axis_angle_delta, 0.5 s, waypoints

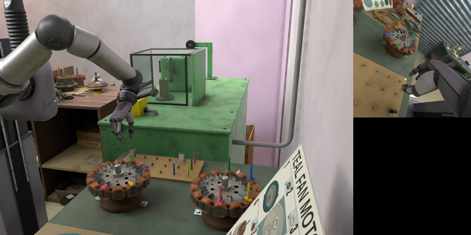R 431 -113 96, 16 -7 -98, -42 -91 0, 15, tips 12 20 105, 13 59 105, 5 37 62, -8 34 55. Base. Camera 712 -982 449, -13 94 -31, 99 13 -3

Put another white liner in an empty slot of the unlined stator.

position: -0.6 5.7 -4.8; rotation: 0.00 0.00 1.00 15.5; gripper: 1.5; thumb: 0.0 0.0 0.0; index: 0.0 0.1 0.1; middle: 0.0 0.0 0.0; ring: 0.0 0.0 0.0
base: 0.0 0.0 0.0
